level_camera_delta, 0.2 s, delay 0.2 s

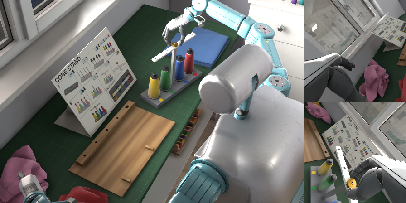R 102 1046 1481, 0 100 0, -100 0 8, 32, tips 15 24 125, 23 70 126, 7 70 125. L -348 1037 690, -19 93 31, 53 36 -77, 96, tips 15 12 123, 21 -106 124, 4 -106 125. Base. Camera 2034, 0 69 73, 100 0 0

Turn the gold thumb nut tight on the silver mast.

R500502499500475501475t500510498i500492499m500495500 L500500500
